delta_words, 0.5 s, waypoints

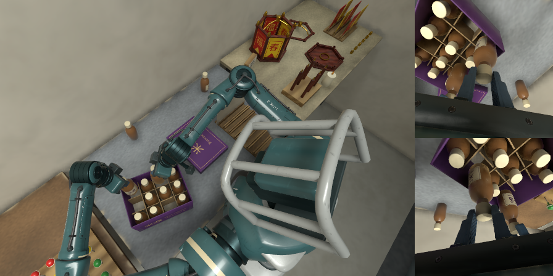R -158 781 287, -47 88 5, -11 0 -99, 26. L -270 782 239, 14 97 20, -81 0 59, 26. Base. Camera 1008, 4 88 47, 100 -4 0

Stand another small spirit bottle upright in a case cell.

R right 2 down 80 tipaway 0 close 25 L down 79 near 1 close 25 B500500500
